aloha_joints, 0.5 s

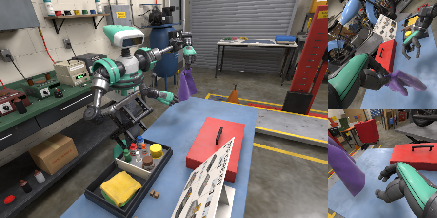R joints 37 48 -27 124 67 -58 57, 477 -56 167, -10 74 -67, 99 13 0, 28, tips 15 25 124, 24 68 125, 6 69 125, -10 40 66, -21 39 59. L joints 125 58 -89 107 109 -62 2, 495 111 335, 9 -11 -99, -62 77 -14, 1, tips 17 -34 125, 24 -50 126, 7 -49 126, -10 -43 56, -22 -42 51. Torso joints 227. Base. Camera 1011 -895 663, -51 70 -49, 83 56 -5
[2.176, 1.004, -1.558, 1.867, 1.906, -1.086, 0.034, 0.01, 0.017, -0.034, 0.125, 0.024, -0.050, 0.126, 0.007, -0.049, 0.126, -0.010, -0.043, 0.056, -0.022, -0.042, 0.051, 0.639, 0.833, -0.469, 2.164, 1.166, -1.018, 0.994, 0.29, 0.015, 0.025, 0.124, 0.024, 0.068, 0.125, 0.006, 0.069, 0.125, -0.010, 0.040, 0.066, -0.021, 0.039, 0.059, 0.227, 0.000, 0.000, 0.000]

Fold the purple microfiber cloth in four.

[2.121, 0.984, -1.510, 1.786, 2.088, -1.144, -0.264, 0.00, 0.019, -0.066, 0.111, 0.019, -0.034, 0.119, 0.005, -0.034, 0.117, -0.010, -0.043, 0.056, -0.021, -0.041, 0.052, 0.743, 0.754, -0.507, 2.027, 1.313, -1.061, 0.818, 0.29, 0.015, 0.025, 0.124, 0.024, 0.068, 0.125, 0.006, 0.069, 0.125, -0.010, 0.040, 0.066, -0.022, 0.039, 0.059, 0.227, 0.000, 0.000, 0.000]
